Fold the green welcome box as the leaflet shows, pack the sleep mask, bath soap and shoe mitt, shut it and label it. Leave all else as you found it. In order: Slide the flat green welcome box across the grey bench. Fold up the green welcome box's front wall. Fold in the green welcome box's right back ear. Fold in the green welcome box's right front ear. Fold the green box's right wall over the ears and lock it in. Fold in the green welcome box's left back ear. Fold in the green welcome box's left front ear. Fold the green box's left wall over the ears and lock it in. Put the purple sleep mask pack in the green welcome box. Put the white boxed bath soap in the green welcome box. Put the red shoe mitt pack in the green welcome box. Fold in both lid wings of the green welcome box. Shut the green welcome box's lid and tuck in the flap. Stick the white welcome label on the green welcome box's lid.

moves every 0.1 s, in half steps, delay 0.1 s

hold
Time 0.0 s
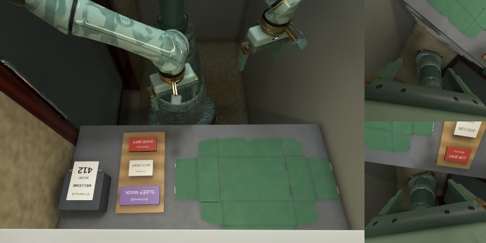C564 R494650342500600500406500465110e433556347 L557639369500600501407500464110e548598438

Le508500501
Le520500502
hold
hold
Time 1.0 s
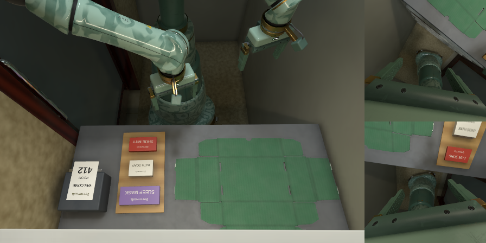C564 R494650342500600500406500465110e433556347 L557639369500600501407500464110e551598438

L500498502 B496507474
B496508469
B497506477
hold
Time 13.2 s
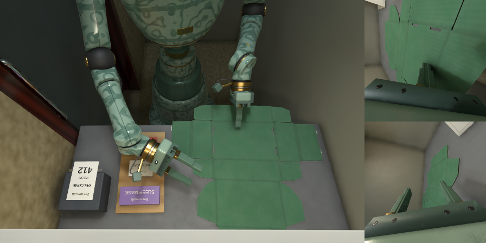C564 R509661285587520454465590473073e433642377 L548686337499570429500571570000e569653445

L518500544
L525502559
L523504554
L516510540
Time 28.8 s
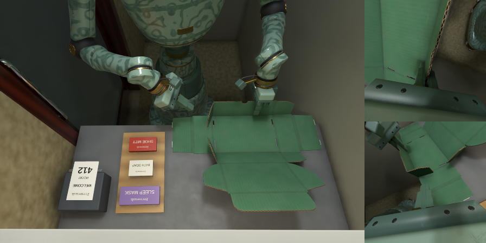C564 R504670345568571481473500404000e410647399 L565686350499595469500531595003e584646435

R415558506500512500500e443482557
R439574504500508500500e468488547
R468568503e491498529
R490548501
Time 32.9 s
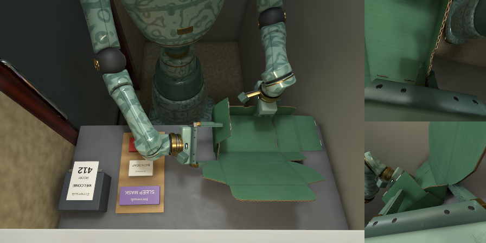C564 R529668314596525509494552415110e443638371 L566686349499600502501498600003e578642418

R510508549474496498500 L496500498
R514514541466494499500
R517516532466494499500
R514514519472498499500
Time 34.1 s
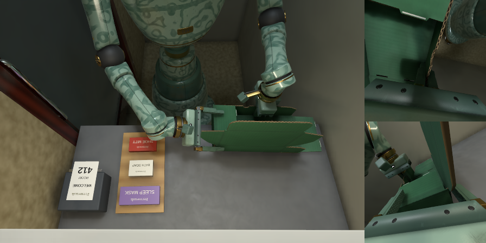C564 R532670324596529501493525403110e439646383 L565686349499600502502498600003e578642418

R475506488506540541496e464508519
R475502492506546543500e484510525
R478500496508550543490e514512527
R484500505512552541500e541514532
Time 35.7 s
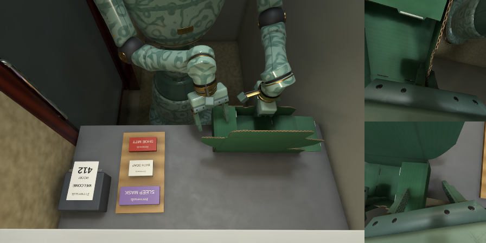C564 R524669329522587456406507466083e456647391 L565686349499600501501499600003e578642418

R499502512507540511500e542488500
R503500516509548513497e565486518
R505500514507538509500e553486515
R504502504504522504494e528490503
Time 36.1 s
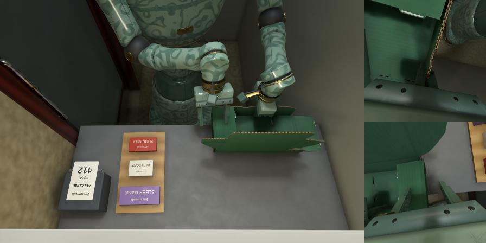C564 R525669331505590457400502492071e462644389 L565686349499600501501499600003e578642418

R507508495498508502500
R511516487492502501484
R518526480488500501500
R514536477490500501492
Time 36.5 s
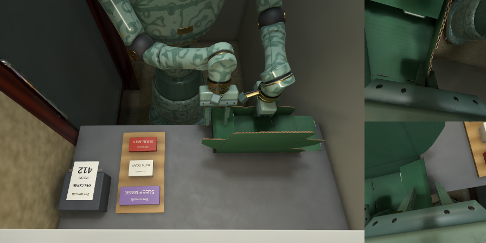C564 R527670331501589454400501499049e465643389 L565686349499600501500499600003e578642418

R502542480494500501500
R493542487496500502489
R487538493
R484524497500500500480
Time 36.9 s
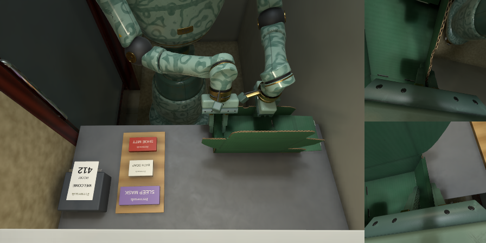C564 R528678327501587450400500499030e464642386 L565686349499600501500499600003e578642418

R484506499
R488496499500500502492
R494492499500500502493
R498492498500498502494
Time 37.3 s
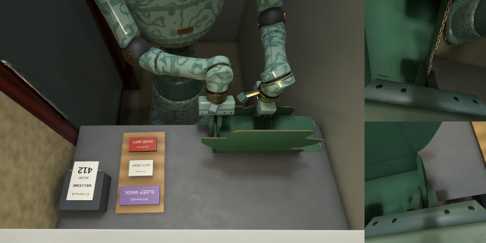C564 R526680327501587450400501500012e461643386 L565686349498600501501499600003e578642418

R498496498500498502494 L504502502
R498496500500500500495 L504502502502500496500
R498496500500500500495e495498493
R498496500500498500495
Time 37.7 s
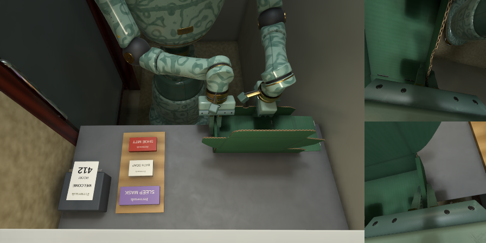C564 R526679327500587450400500500009e462643386 L565686349498600501501499600003e578642418

hold
hold
R500500500
R500504500
R498510500
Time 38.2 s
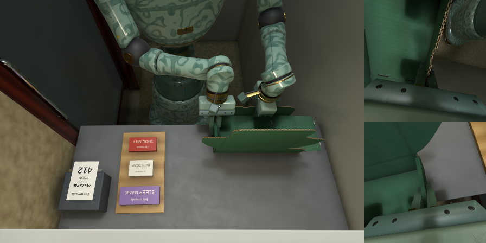C564 R526680327500587451400500500009e461643385 L565686349498600501500499600003e578642418

R498516500
R498524500
R498530500
R498536500
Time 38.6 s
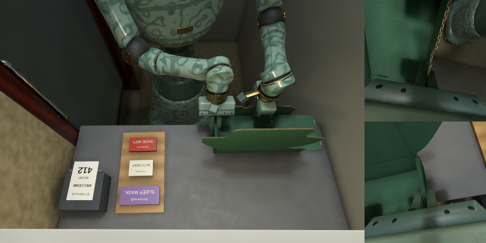C564 R526680327501587450400500499009e461642385 L565686349499600501500499600003e578642418

R498538500
hold
hold
hold
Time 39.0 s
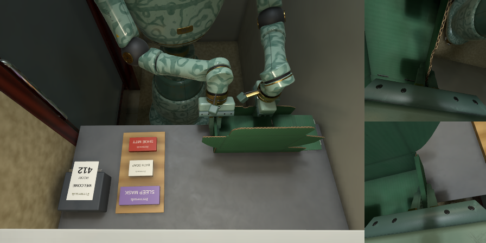C564 R526682327501586450400500499009e461643385 L565686349499600501500499600003e578642418

hold
hold
hold
R500502498500500500500
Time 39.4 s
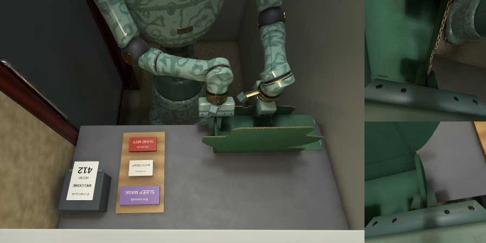C564 R526682327501586450400500499009e461643385 L565686349499600501500499600003e578642418

hold
hold
hold
hold
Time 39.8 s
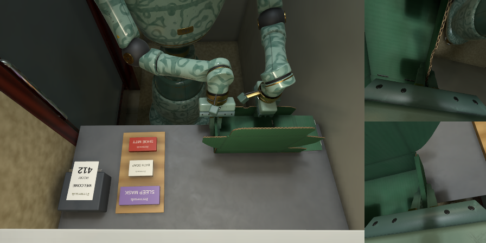C564 R526682327500586450400500500009e461643385 L565686349499600501500499600003e578642418

R500500500
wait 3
R500500500500500500510
R500500500500500500505
hold
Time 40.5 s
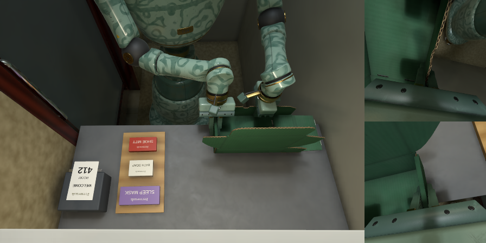C564 R526682327501586450400500500019e461643385 L565686349499600501500499600003e578642418

hold
hold
R498506502
R496514502
R496504502
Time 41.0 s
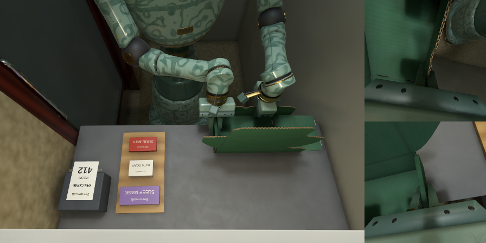C564 R526682327501586450400500500014e461643385 L565686349499600501500499600003e578642418

R498484502
R498476502
R500476500
R500480500
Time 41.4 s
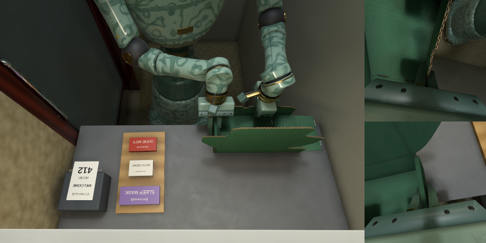C564 R526681327501586450400501499014e461643386 L565686349499600502501498600003e578642418

R500486500
hold
hold
R500500500502500500486
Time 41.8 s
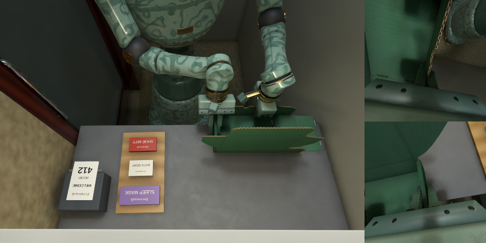C564 R526678327501586450400500499014e461643386 L565686349499600502501498600003e578642418

hold
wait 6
R498502502500498500500
R498508502
R498516502
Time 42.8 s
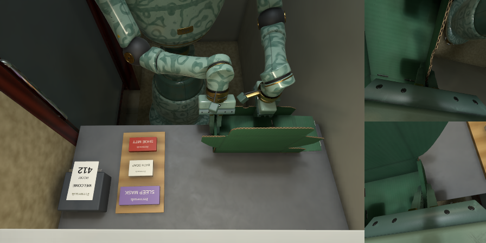C564 R526678327501587450400500500009e462643386 L565686349499600501501499600003e578642418

R498524502
R498534502
R498542502
R498544502
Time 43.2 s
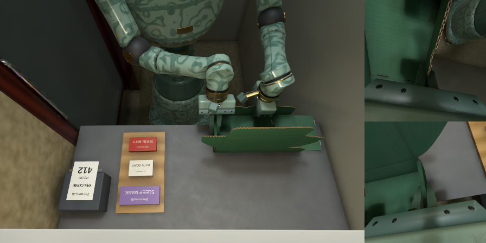C564 R526678327501586449400501500010e462643386 L565686349499600501500499600003e578641418

R498540502
hold
hold
R498528500
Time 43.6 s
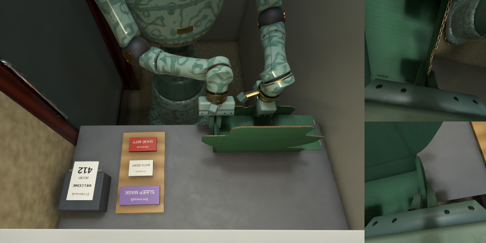C564 R526681327501586450400501500010e461643386 L565686349499600501500499600003e578642418

hold
hold
R498526500 L502500498502500500510
R498524500 L502494498500500500536
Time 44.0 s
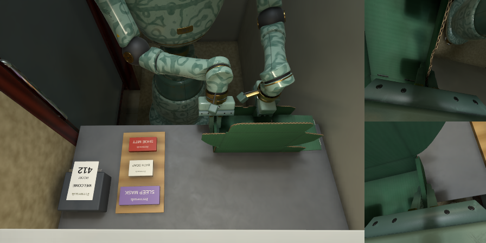C564 R526681327501586450400501500009e461643386 L565686349499600501500499600003e578642418

R498520500 L502472498490500499500
R498516500 L500448500478500500508
R498512500e493498493 L500426502466494503500
R498508500e495498491 L500414502459484508493
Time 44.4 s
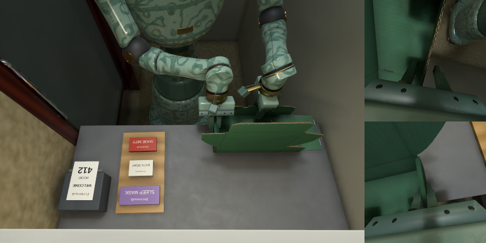C564 R526681327501586450400501500009e461643386 L565680349500600493500507600042e580642421

R498506500 L503434492472466518500
L504466478489452527490
R493504491502496500500 L503486470501448532500e480502482
R486502483502492500500 L503490470505446535493e476500478
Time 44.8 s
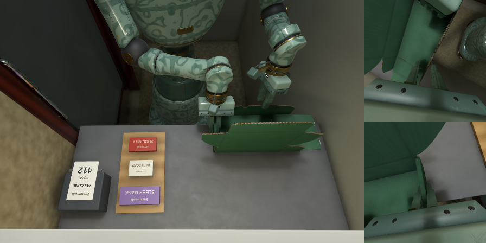C564 R526681327501586450400500499009e461643385 L566666347493596471474526593029e582644427

R475500470502488500500 L501492470507448533500e480498480
R466500457502482500500 L501492470505448533494e482496480
R460500450500480500500 L503494470505446533500e483498484
R458500450500478502500 L503494470507446533494e483498484
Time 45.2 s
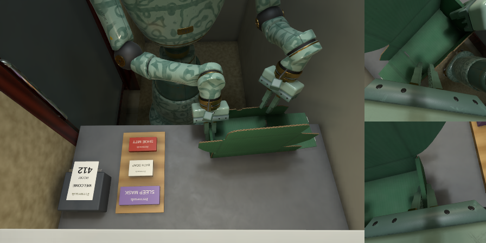C564 R521680321506587451401501489009e454642380 L566664340480593470434510575016e577644422

R461500448500478502500 L503492472507448533500e483498484
R461500446500478500500 L503492472505448533496e483500488
R461502448500478500500 L503492472505448533500e481500490
R462502452500478500500 L505494472505450531495e481500490
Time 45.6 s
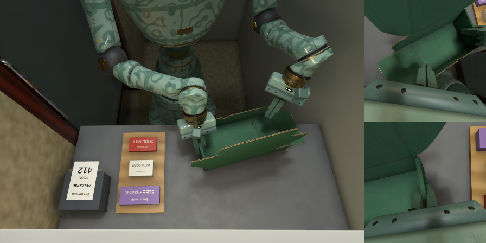C564 R512680309514587452404500472009e443639373 L567663334471589464410487542002e574643418

R464504454500480502500 L502496478504462524500
R470504459502484502500 L501496486503476514500
R477506472502488502500 L501496494501488506500
R484506480502492502500 L500498498500496502500
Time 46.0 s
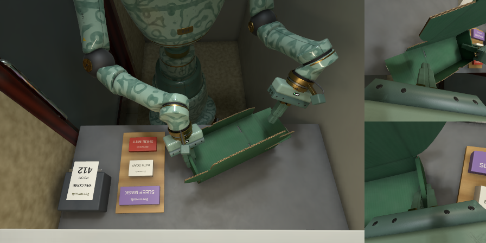C564 R505680299522586455410500457009e435635367 L568662329467584458406469513000e570643416

R491506491 L500500500
R496506498502500502500
hold
hold
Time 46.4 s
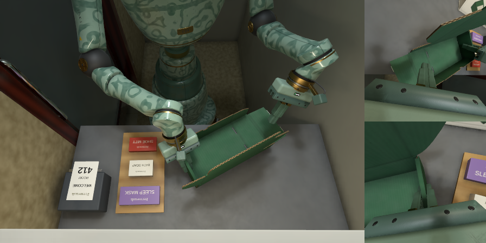C564 R503680296524586455412500453009e434634366 L568662329466584457406468511000e570643416

L505504488501494508500
L511508473505486516500
L518514453507476529500
L524520440510468539500
